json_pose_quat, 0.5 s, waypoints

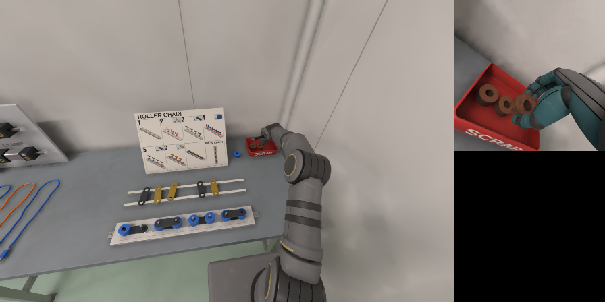R 698 -146 85, 18 -4 -98, 95 -23 19, 32, tips 12 15 105, 17 60 105, 3 61 105. Base. Head -8 43. Camera 22 147 669, 72 -10 -68, -14 -99 0
{"arm": {"position": [0.698, -0.146, 0.085], "rotation": [0.074, 0.782, 0.616, 0.059], "gripper": 0.032, "thumb": [0.012, 0.015, 0.105], "index": [0.017, 0.060, 0.105], "middle": [0.003, 0.061, 0.105]}, "base": [0.000, 0.000, 0.000], "head": [-0.138, 0.752]}

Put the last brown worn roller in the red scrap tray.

{"arm": {"position": [0.726, -0.192, 0.074], "rotation": [0.082, 0.789, 0.605, 0.065], "gripper": 0.018, "thumb": [0.013, 0.030, 0.102], "index": [0.017, 0.051, 0.103], "middle": [0.003, 0.055, 0.104]}}
